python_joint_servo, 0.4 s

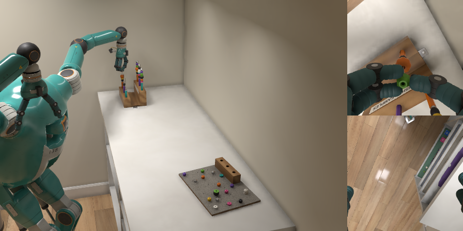R joints 170 100 -91 121 140 -116 4, 278 -284 1166, -1 0 -100, 47 88 0, 126, tips 0 -75 146, 12 74 147, -12 74 147. L joints 113 139 -101 57 -77 94 26, 98 802 969, -4 2 -100, 9 100 2, 5, tips 0 12 129, 12 -10 131, -12 -10 131. Torso joints 393. Base. Camera 1088 -1331 1772, -27 86 -43, 95 30 0
right.servo_j([2.971, 1.741, -1.595, 2.114, 2.442, -2.017, 0.067])
right.gripper.move(0.126)
right.move_thumb(0.000, -0.075, 0.146)
right.move_index(0.012, 0.074, 0.147)
right.move_middle(-0.012, 0.074, 0.147)
left.servo_j([1.972, 2.423, -1.761, 0.990, -1.343, 1.638, 0.448])
left.gripper.move(0.005)
left.move_thumb(0.000, 0.012, 0.129)
left.move_index(0.012, -0.010, 0.131)
left.move_middle(-0.012, -0.010, 0.131)
torso.move(0.393)
base.move(0.000, 0.000, 0.000)

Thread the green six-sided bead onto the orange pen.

left.servo_j([1.992, 2.429, -1.814, 1.010, -1.333, 1.599, 0.455])
left.gripper.move(0.000)
left.move_thumb(0.000, 0.010, 0.128)
left.move_index(0.012, -0.007, 0.129)
left.move_middle(-0.012, -0.008, 0.129)
